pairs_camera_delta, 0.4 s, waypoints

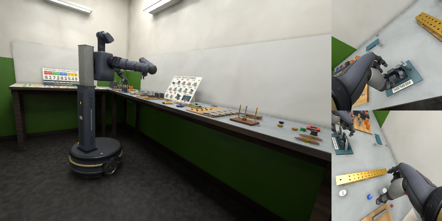R -281 -391 1848, -8 97 21, 12 -20 97, 62, tips 16 -6 125, 15 99 126, 6 44 75, -10 40 66, -22 40 59. L -557 -339 2077, -8 98 19, -70 8 -71, 33, tips 15 -14 125, 15 -80 125, 6 -43 74, -10 -40 66, -21 -39 59. Base. Camera 1025, 8 -98 -19

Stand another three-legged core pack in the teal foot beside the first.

R: position x=+115 y=+29 z=-96 rotation rx=-2.8 ry=+22.8 rz=+4.7 grip=-1 thumb thumb_x=+0 thumb_y=+1 thumb_z=+0 index index_x=+0 index_y=-1 index_z=+0 middle middle_x=+0 middle_y=+0 middle_z=+0 ring ring_x=+0 ring_y=+0 ring_z=+0 little little_x=+0 little_y=+0 little_z=+0 | L: position x=-1 y=+0 z=+0 rotation rx=+0.1 ry=-0.1 rz=-0.1 grip=-1 thumb thumb_x=+0 thumb_y=+0 thumb_z=+0 index index_x=+0 index_y=+0 index_z=+0 middle middle_x=+0 middle_y=+0 middle_z=+0 ring ring_x=+0 ring_y=+0 ring_z=+0 little little_x=+0 little_y=+0 little_z=+0 | base forward=+0 left=+0 turn_left=+0.0
